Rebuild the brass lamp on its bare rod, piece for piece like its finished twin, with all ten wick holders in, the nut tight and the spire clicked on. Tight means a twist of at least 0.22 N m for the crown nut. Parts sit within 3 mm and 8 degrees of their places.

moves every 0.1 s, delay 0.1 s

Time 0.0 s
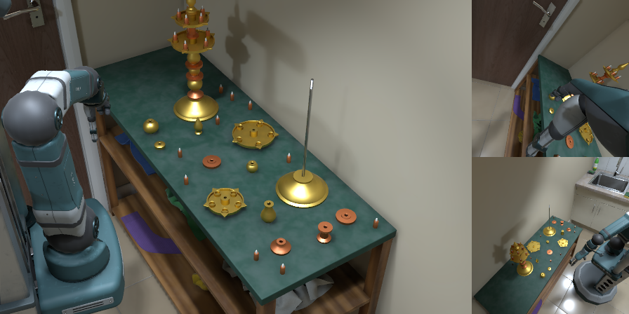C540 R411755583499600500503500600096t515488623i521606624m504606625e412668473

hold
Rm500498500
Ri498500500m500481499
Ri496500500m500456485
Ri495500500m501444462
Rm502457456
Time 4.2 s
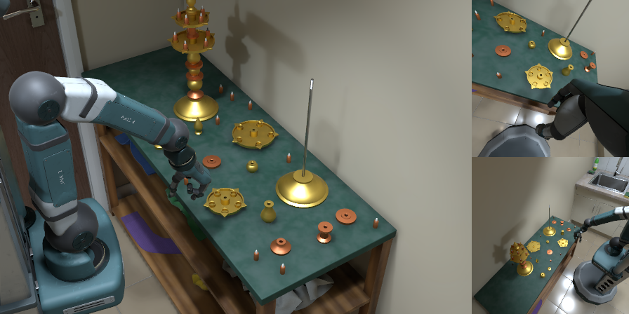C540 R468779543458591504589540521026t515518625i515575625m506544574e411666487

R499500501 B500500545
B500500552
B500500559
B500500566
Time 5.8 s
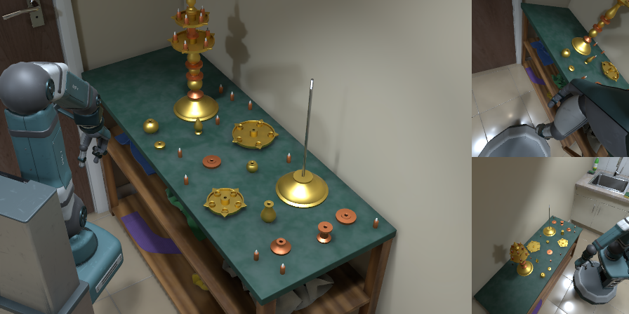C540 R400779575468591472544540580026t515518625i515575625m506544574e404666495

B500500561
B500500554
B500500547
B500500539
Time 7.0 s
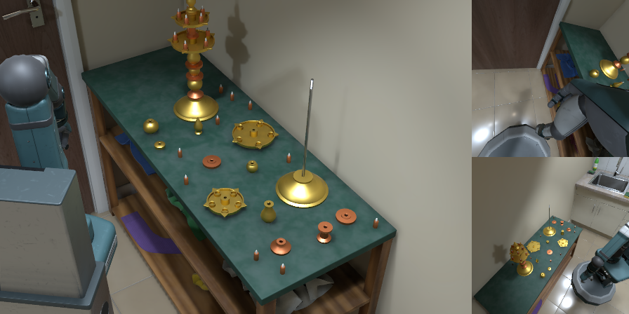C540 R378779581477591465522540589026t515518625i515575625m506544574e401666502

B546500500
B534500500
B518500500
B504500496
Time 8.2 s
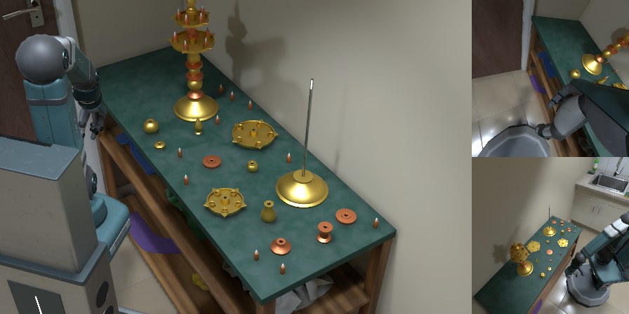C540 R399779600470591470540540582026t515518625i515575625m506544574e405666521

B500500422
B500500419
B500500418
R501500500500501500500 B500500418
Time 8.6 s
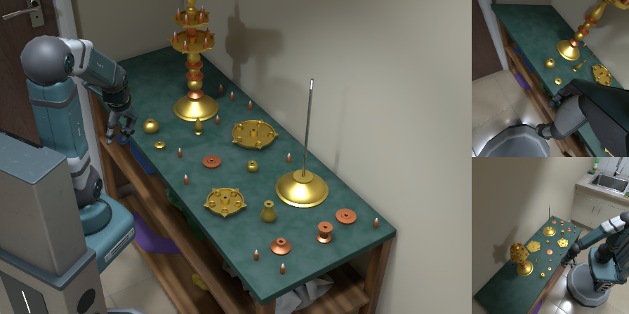C540 R420779598464591478558540571026t515518625i515575625m506544574e408666519

B500500419
B500500422
B500500427
B500500433
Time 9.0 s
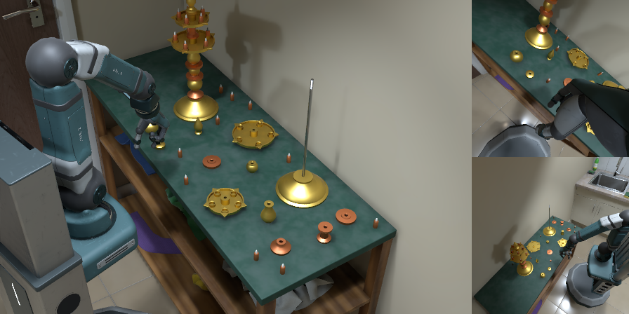C540 R441779591459591487573541555026t515518625i515575625m506544574e411666517

B500500440
R499500500 B500500448
B500500457
B500500467
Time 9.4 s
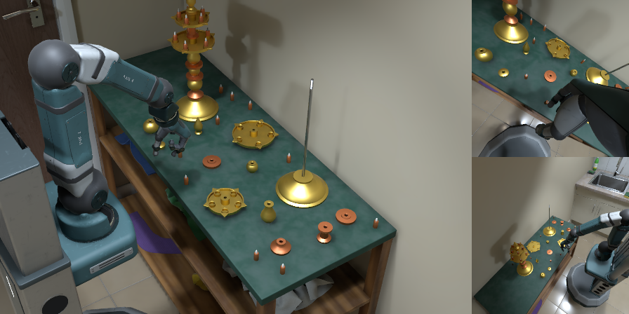C540 R454779583458591494581541541026t515518625i515575625m506544574e412666515

R500500500500499500500 B500500477
B500500488
hold
hold
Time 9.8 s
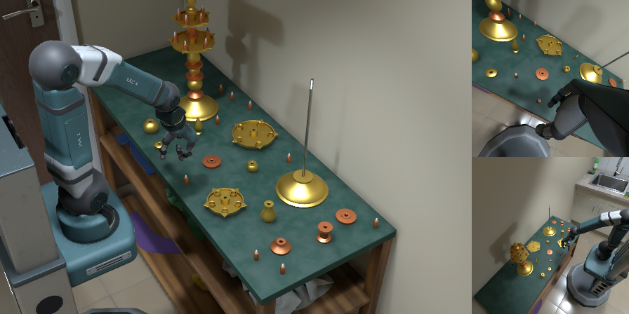C540 R459779580458591496584540537026t515518625i515575625m506544574e413666515

R501500499500501500500 B500500500
R508502495501505499500
R516504490502509499500
R524507485503514498500
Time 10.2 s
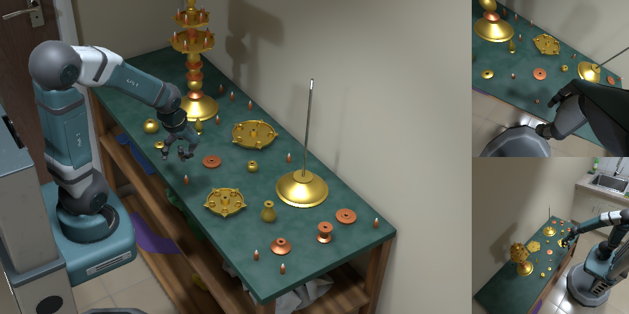C540 R461780579458591499585540534026t515518625i515575625m506544574e413666515

R530509482504517497500
R533509479505518497500
R534509478505518497500
R535510476505518496500
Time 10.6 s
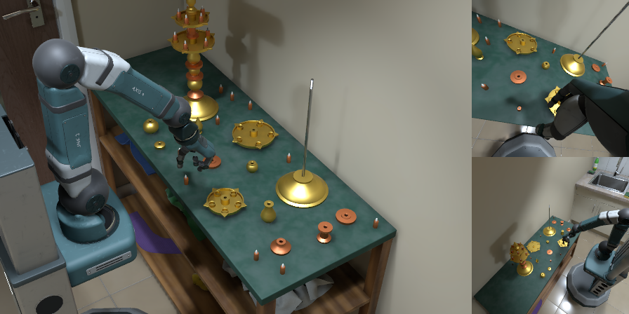C540 R473783573463592515592535515026t515518625i515575625m506544575e414666516

R536511475505518496500
R537511475505518495500
R538511474506518494500
R538512473506518494500
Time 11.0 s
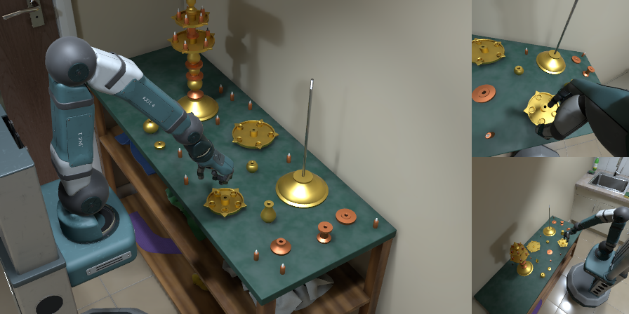C540 R487788565474592530595530492026t515518625i515575625m506544575e420667519

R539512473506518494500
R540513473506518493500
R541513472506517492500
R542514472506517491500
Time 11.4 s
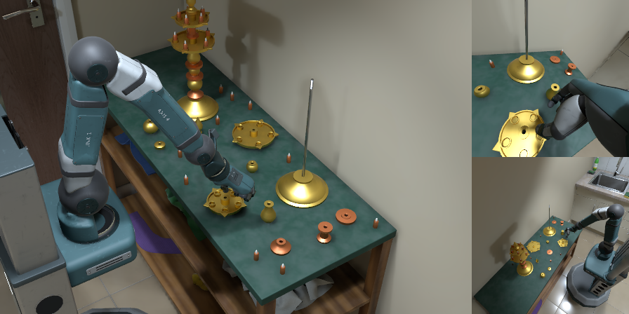C540 R504793556491590543593523470026t515518625i515575625m506544575e430668522

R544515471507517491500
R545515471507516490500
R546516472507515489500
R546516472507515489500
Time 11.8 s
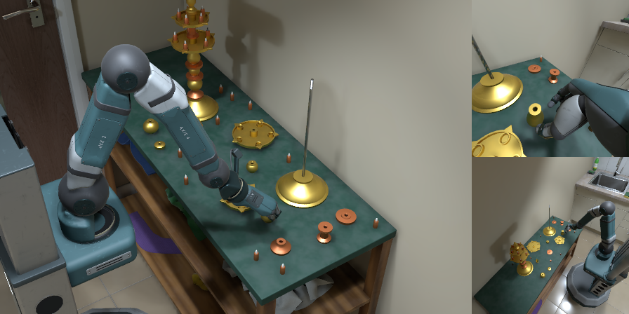C540 R523799545513585551586516451026t515518625i515575625m506544575e446673522

R544516473508514488500
R535514474508513487500
R524512474507512487500
R508508474507511488500
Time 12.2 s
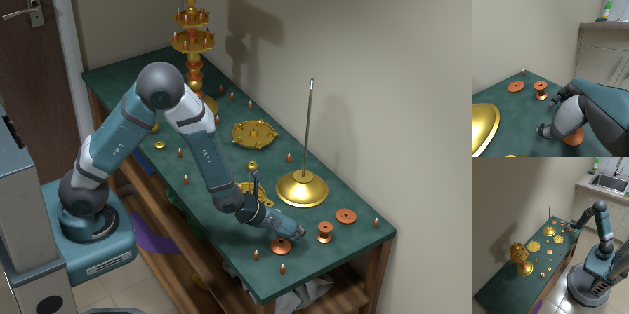C540 R540805536537574556577509437026t515518625i515575625m506544575e463682520

R493504475507510488500
R477500475506510488500
R468499476506509488500
R470500482505507489500
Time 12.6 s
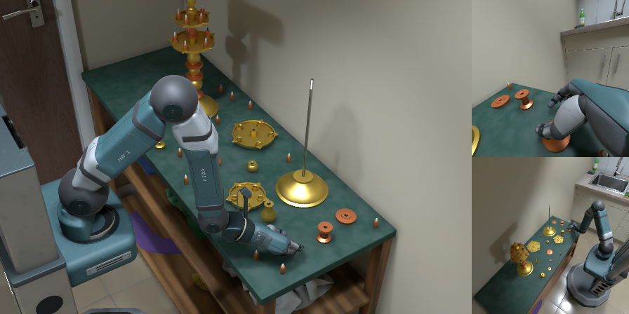C540 R536805525556561555568503427026t515518625i515575625m506544575e470687516

R479503490504504492500
R489504497502502496500
hold
hold
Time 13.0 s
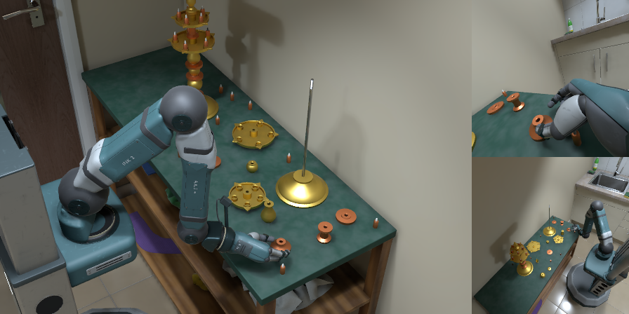C540 R529805522565553555564500424026t515518625i515575625m506544575e475692514

hold
R507503504500499500500
R513506509500498500500
R516511512500497500500
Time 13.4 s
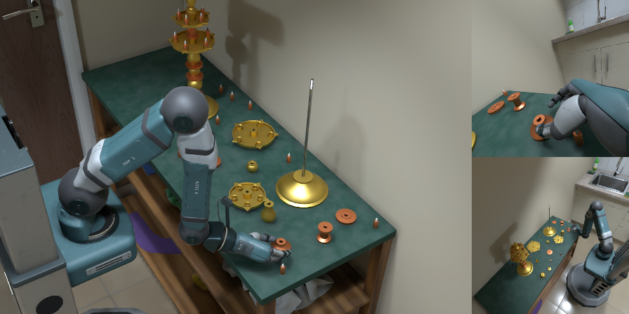C540 R529806522565553555565500424026t515518625i515575625m506544575e475693514

R515514512500497500500
R511514508
R506513503
R501510501t496503499
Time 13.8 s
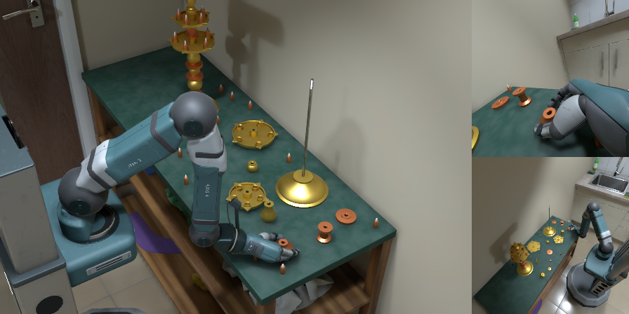C540 R535811527563553557568500426028t518516625i515575625m506543573e480698517

Rt495504499
Rt493504499
R501509500500500501500t492505499
hold
Rt491506499m500500504
Rt493502500i499496500
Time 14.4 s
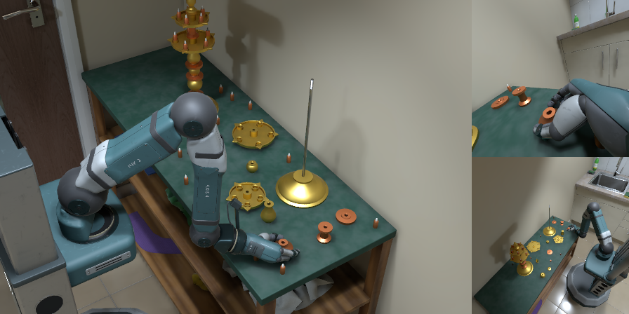C540 R536811527563553557568499427029t519516624i516575625m506544572e480698517

Rt495501500m500500503
Ri499496500
Rt495501500i499495500
Rt495501500i499495500
Ri499495500
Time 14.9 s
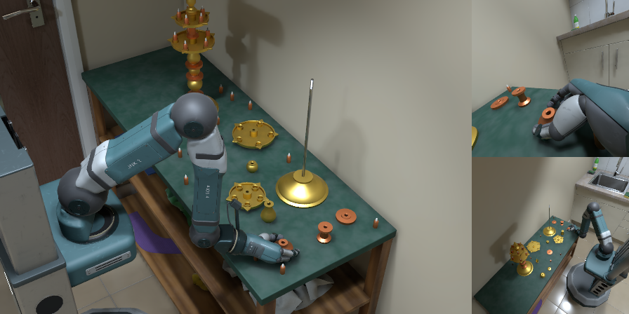C540 R536811527563553557568499426029t520514625i516573626m506544572e480698517

Rt495501500i499494500
R500508503i499493500
Ri499492499
Ri499491499
Ri499490499
hold
Ri499490499
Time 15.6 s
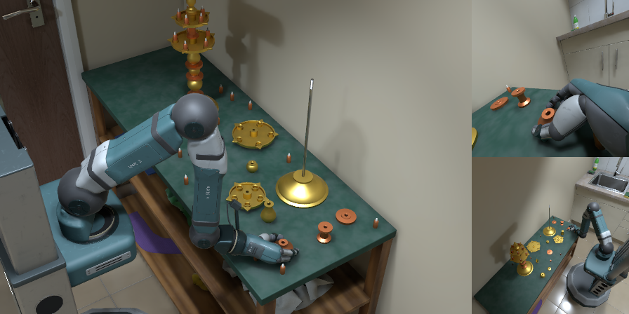C540 R536811526563552557567499426029t520513625i516570627m506544573e481699516

Ri499488499
Ri500488498
Rt495505499i499490497m500500501
Rt496511499i501485495m500500499
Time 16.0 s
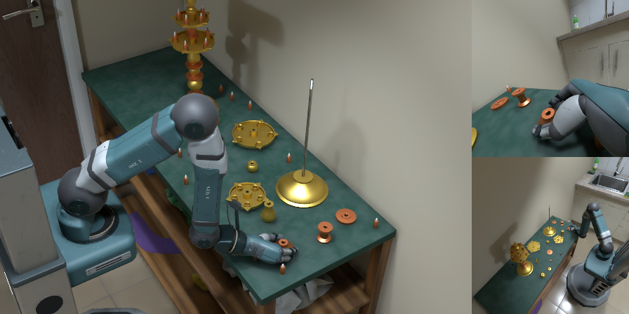C540 R536811526563552557568499426026t520513625i517565627m506544573e481699517

Rt496517497i501482493m500500497
Rt496517497i501481493
Rt496517497i502482494m500500497
Rm500500497
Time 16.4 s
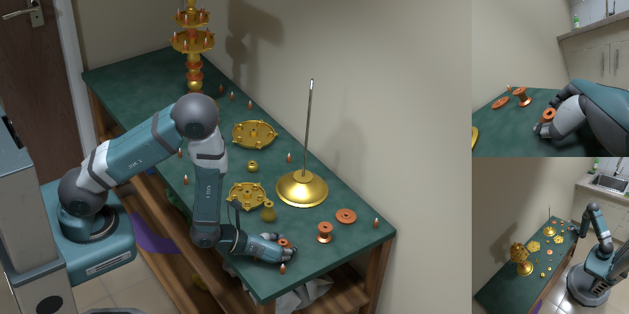C540 R536811527563552558568499427020t521517624i516561625m506544569e481699517

Ri502484495m500500497
Rm500500497
hold
Rt494512498i501485495m500500498
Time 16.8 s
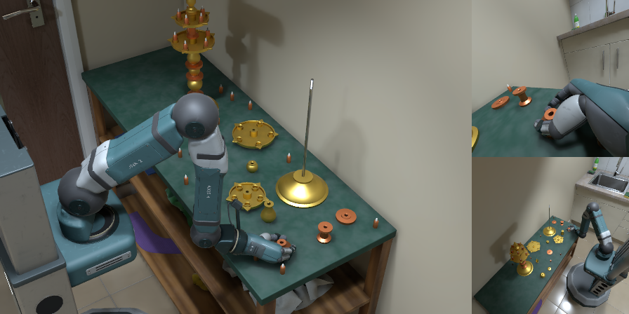C540 R536811527563552558568499426012t522523623i517556624m507545565e481699517

R498504501
R498500502
R499486504500499501500t495510498i502487496
R501470507
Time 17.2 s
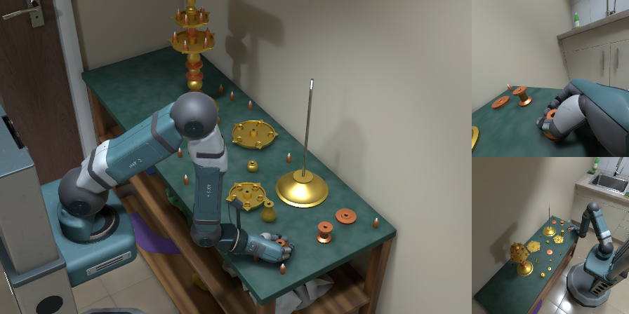C540 R536811527562553558568500427005t521528623i517551623m507545562e480698517

R504456511500497500500t498508498i501494498
R506451515500496500500t499508498i500498498
R507451518500496500500t498500502i498513504m500499511
R504468512t498501502
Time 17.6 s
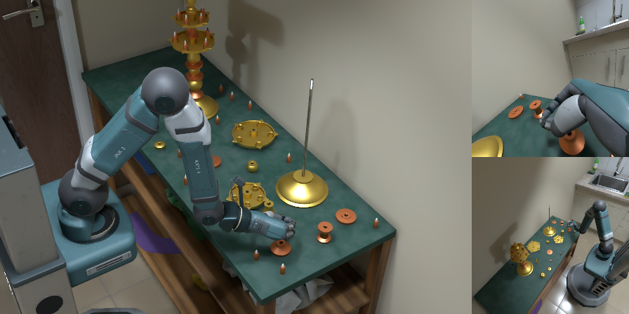C540 R538792533560553560571500429000t517533622i518544622m507545563e465684518

Rt499501502
Rt499504501
R500500500t500504499i500496499
R498505495499501501500t500501499i500499499
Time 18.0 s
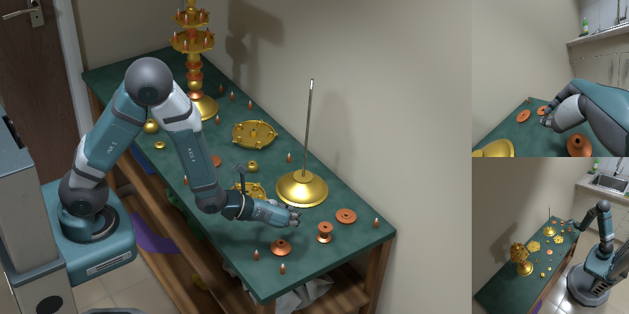C540 R539787535559553561572500431000t515535624i516556625m507544574e457678519

R495514488497501503500t500491500i499509500
R491523481495502505500t500483501i499520501
R488527476494503506500t500484501i499520501
R486527477495503505500t500489500
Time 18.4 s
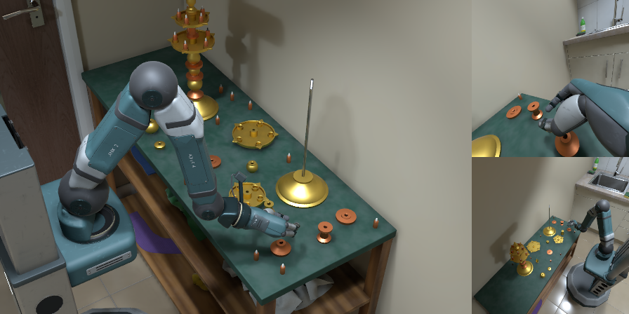C540 R536794529557559557570501429014t515526624i515566626m507544574e460680518

R486523481496502503500
R490520489497501502500
R497518497
R501512501
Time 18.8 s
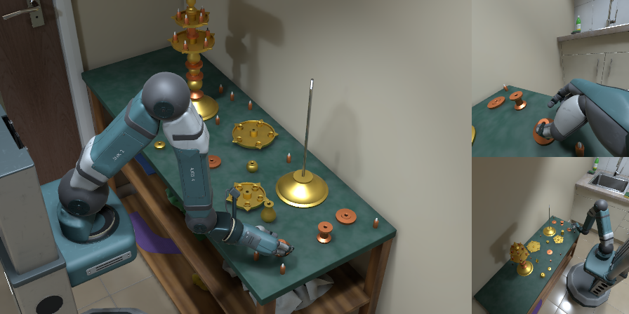C540 R531803522556564553569500427026t515518624i515575626m507544574e466684515

hold
R500500500500500500500
hold
hold
R504502503500499500500
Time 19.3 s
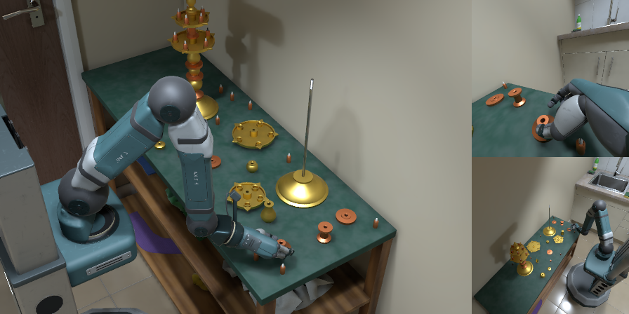C540 R531805523556564553569500427026t515518624i515575626m507544574e469687515

R509504507500498500500
R512508509500498500500
R512511509500498500500
R509512507
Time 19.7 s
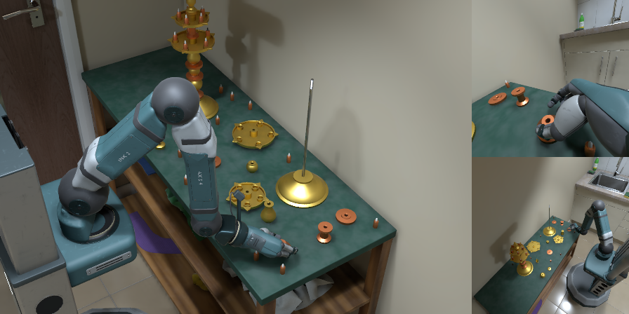C540 R534807525554564554570500429027t515518624i515575626m507544574e471689516

R504511504500499500500t500501500
R501508501
Rt497502500
Rt495502500
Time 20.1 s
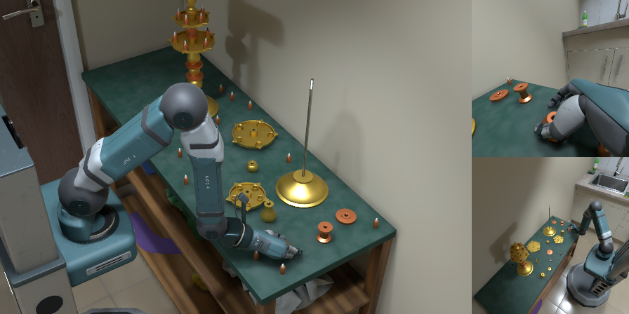C540 R537811527554564555571500430027t518517624i516575626m507544574e475692517

Rm499500501
Rt495503500i499498500
Rt496505500i499495500
hold
Rt496506500i499495500
Ri499494499
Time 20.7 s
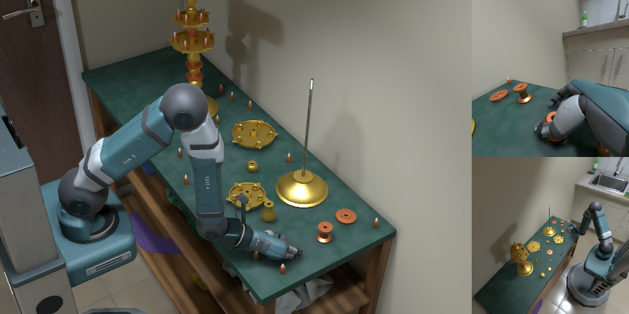C540 R537811527554564555571500430026t519518625i516574626m506544574e475692517

Rt496507499i499493499m501500500
hold
Rt496507499
R499504501i499495500
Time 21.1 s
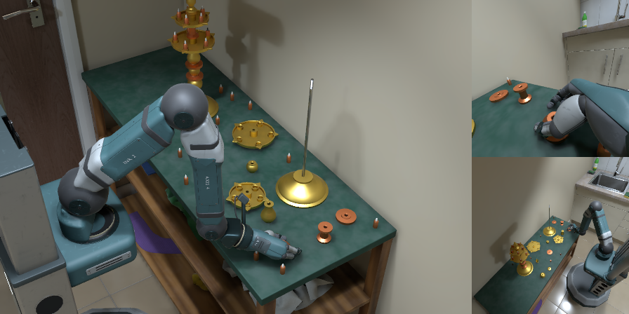C540 R537811527554564555571499430023t519520625i516571626m506544574e475693517

Ri499495500
Rt496507500i499494500
Ri500492499
Rt496507499i500492499
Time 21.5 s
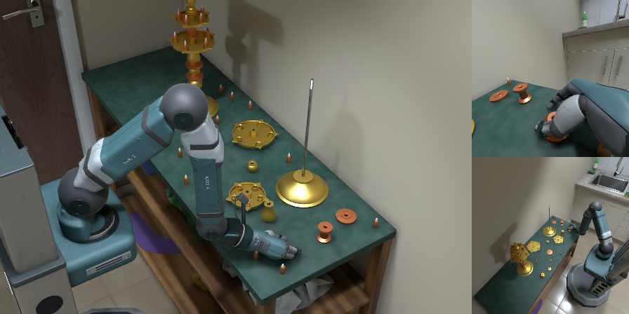C540 R537810527555564555571499430021t519521625i515570626m507544574e475692517

Rt496509499i500491499
Rt496509499i500494500
Ri500494500
Rt496504499
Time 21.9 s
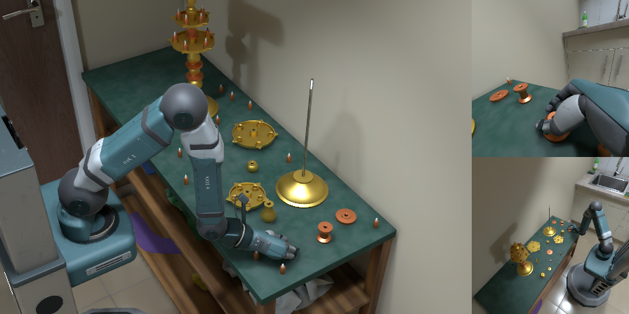C540 R537811527554564555571500430015t519524626i516563626m507545574e475692517

Rt496509498i500494498m500499499
Rt497514496i501490496m500499497
Rt497520494i502485494m500500497
Ri502489496m500500497
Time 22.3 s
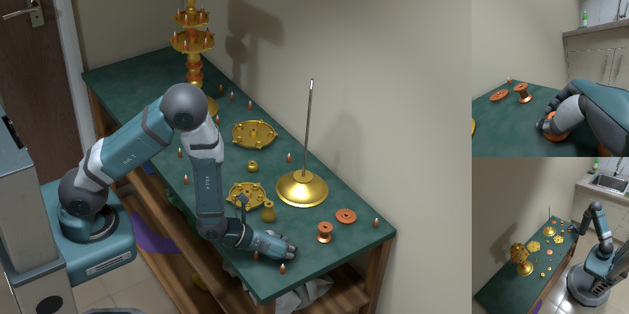C540 R537811527554564555571500430011t519525625i516558625m507545573e475692517

Rm500500497
Rt496514496m500500497
Rm500500497
Rm500500497
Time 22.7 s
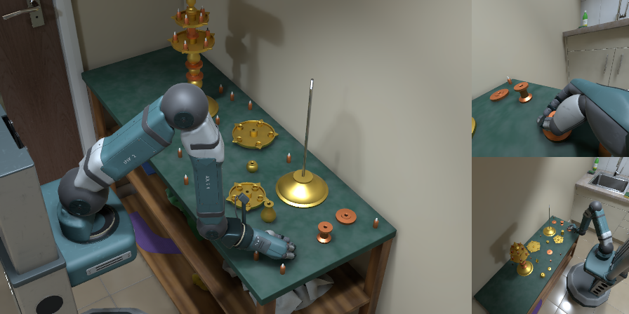C540 R537811527554564555571500430001t521532623i518548622m506548570e475693517

hold
Rm500499498
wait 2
R499497500
R499490500
R501479502t496511497i500500499
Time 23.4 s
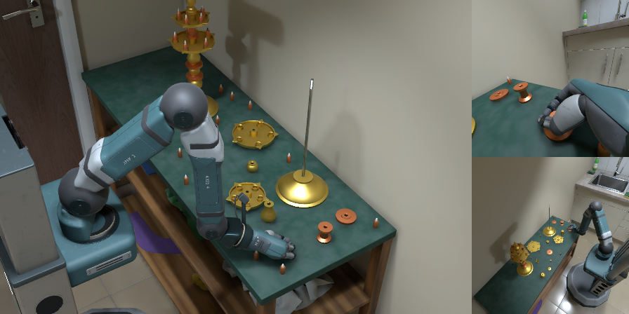C540 R537810527554564555571500430000t520533623i518546621m506550568e475692517

R502467505500499500500
R503457509500498500500t497512497i500499500
R505451514499496500500i500499500
R506449518499496500500
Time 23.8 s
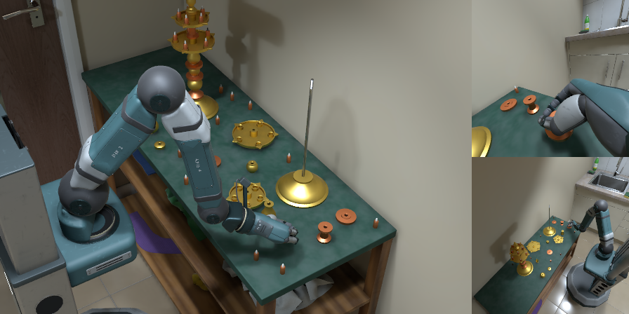C540 R538798529553564556572500431001t519533623i518547621m506550568e463682517

R507449520500495500500
R507449521500496500500t499511497i501497499
R508450522500495500500t500509497m500499498
R507454520500496500500t498498502i498509503m500495507
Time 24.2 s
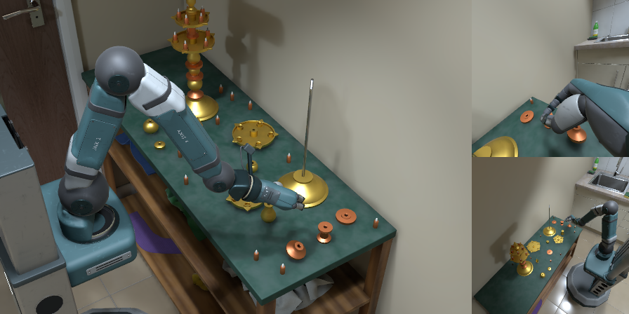C540 R541774538549564559577500436000t517538622i518549622m506548567e444672518

R504473513t499501501i499504502m500496506
Rt498499502i498506503m500497507
Rt500502500i499500500m500500502
R500500501500500500500t499499501i499502501m500500501
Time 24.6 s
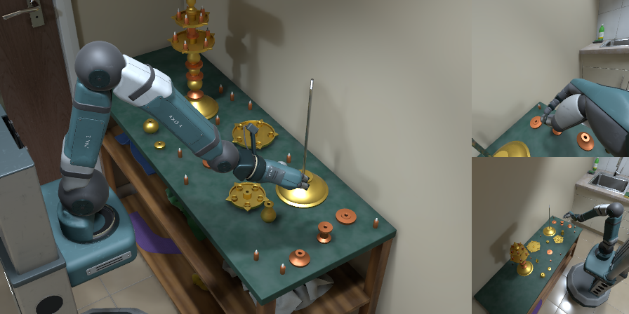C540 R542765542547564561579500439000t515538624i516555625m506544574e434669518

hold
hold
R498510490500502500500t500495500i499505500
R495521479500505500500t500483500i499517500
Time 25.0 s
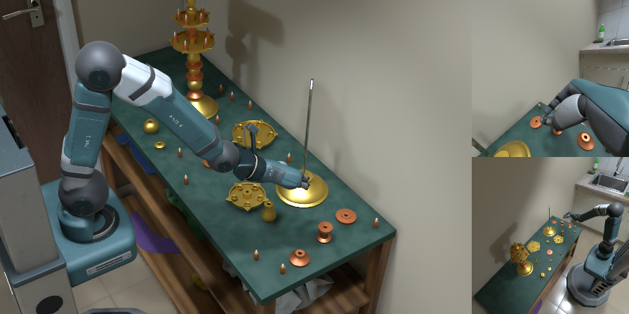C540 R542765542547564561579500439000t515537625i516557626m506544574e434669518

R492531469500507500500t500482500i499518500
R491537463500508500500
R490540460500509500500
R491540459500509500500
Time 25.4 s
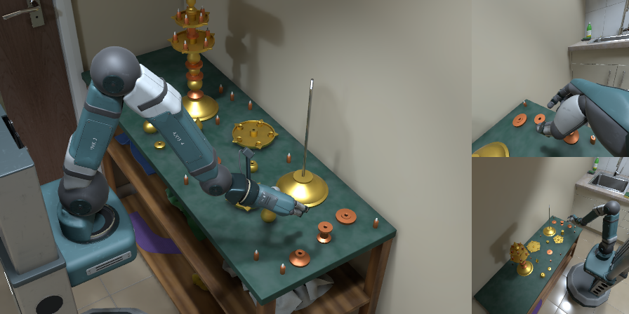C540 R539778529553564556572500431024t515520625i515574626m506544574e442671517

R492539462500509500500
R494538466500508500500
R499532478
R503524489499502500500
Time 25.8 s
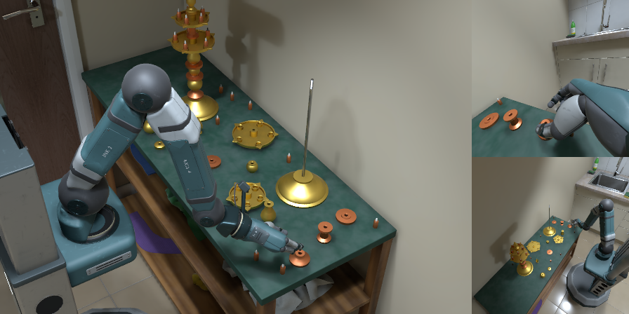C540 R536793516559564550565500424026t515519625i515575626m506544574e457678513

R502513496
R501504498
hold
hold
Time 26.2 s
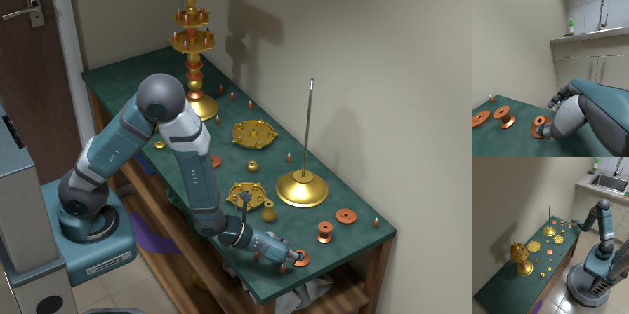C540 R537799513560564548563500423026t515519625i515575626m506544574e464683511

R505503503
R510507506500499500500
R511513507500498500500
R509515506
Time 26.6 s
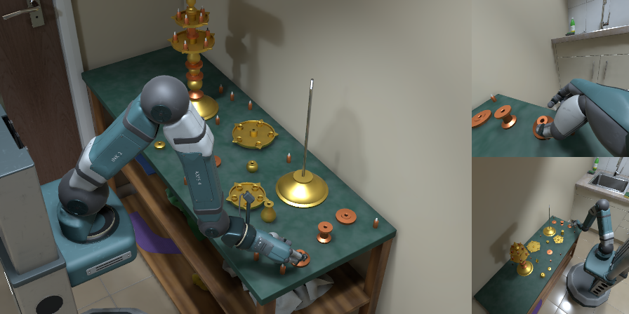C540 R539801514559564549564500423026t515519625i515575626m506544574e466684511

R506514504
R503510502
R500506500500500500500
hold
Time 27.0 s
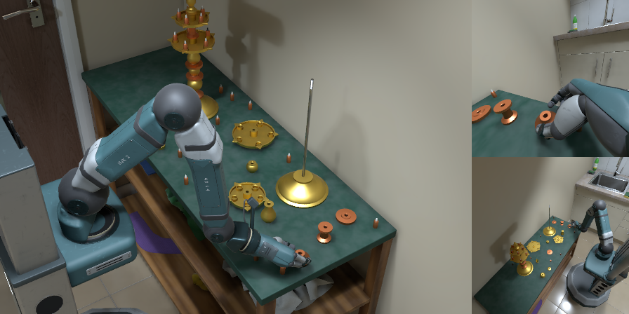C540 R542807516558564550565500424026t515519625i515575626m506544574e472689512

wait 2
Rt500506500i500494500
hold
Rt500506500i500494500
Rt500505500i500494500
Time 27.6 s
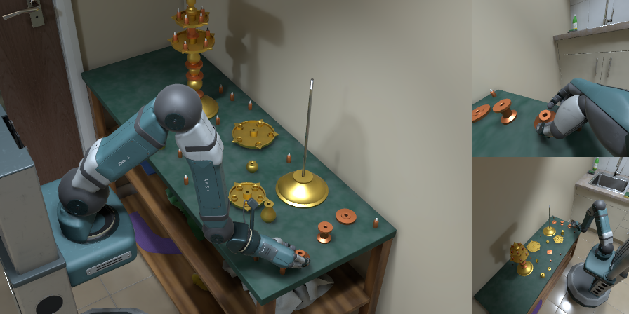C540 R542807516558564550565500424020t515522625i515571626m506544574e472690512

Rt500505500i500494500
Rt500505500i500494500
Rt500502500i500494500
Rt500499500i500494500
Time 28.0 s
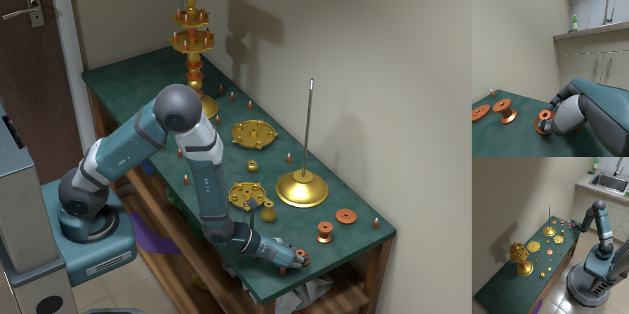C540 R542807516558564550565500424012t515527625i515565626m506544574e472690512

Rt501504499i501496499
Rt501511497i502491497m500500498
Rt501518495i502486495m500500497
Rt501518495i502485495
Rm500500497
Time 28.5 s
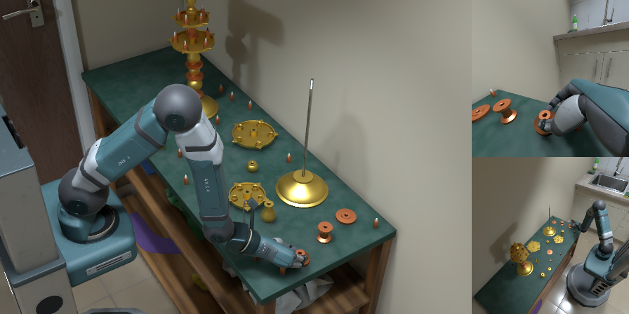C540 R542807516558564550565500424009t515528624i516562626m506544573e472690512

Rt502517495i503485495m500500497
Rm500500497
Rt502512497i502489497m500500497
Rt501509498i500491497m500500497
